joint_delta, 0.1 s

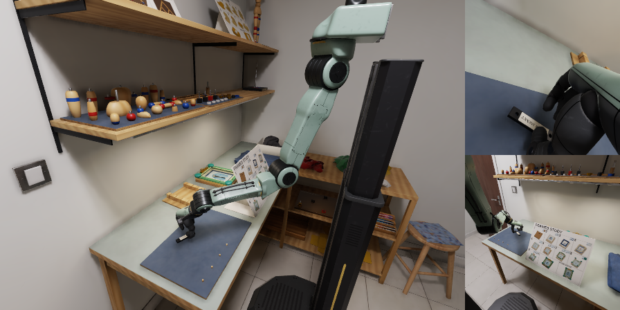R joints -41 12 71 -36 -70 74, 543 267 37, 0 0 -100, 91 -41 0, 17, tips 22 31 129, 23 81 130, 7 52 89, -13 48 80. Torso joints 820. Base. Camera 34 889 741, 39 -84 -38, -90 -42 3

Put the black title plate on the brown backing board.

R499506470494518518497t500503500i500497500m500500500r500500500
